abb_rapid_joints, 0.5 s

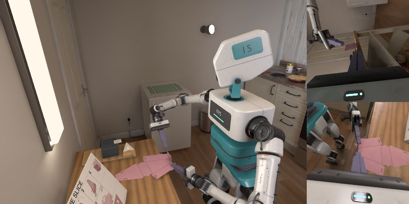R joints 38 64 -42 106 -72 78 -70, 394 -207 83, -9 65 -75, 99 14 1, 0. L joints 31 36 -86 102 -107 -15 -126, 379 -94 5, 41 -90 -11, -5 10 -99, 1. Torso joints 384. Base. Camera 659 836 846, -18 -91 -38, -98 21 -6
T_ROB_R: MoveAbsJ [37.8,64.4,-41.9,105.7,-71.7,78.0,-69.7], vmax, fine, tool0;
T_ROB_R: g_MoveTo 0.0;
T_ROB_L: MoveAbsJ [30.7,35.8,-86.3,102.4,-107.1,-14.7,-125.8], vmax, fine, tool0;
T_ROB_L: g_MoveTo 1.0;
Set_torso [384.3];
Set_base [0.0,0.0,0.0];

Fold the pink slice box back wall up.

T_ROB_R: MoveAbsJ [48.6,54.3,-45.9,93.9,-80.4,86.3,-68.4], vmax, fine, tool0;
T_ROB_R: g_MoveTo 0.4;
T_ROB_L: MoveAbsJ [9.4,29.3,-54.4,111.1,-129.3,20.8,-116.8], vmax, fine, tool0;
T_ROB_L: g_MoveTo 0.3;
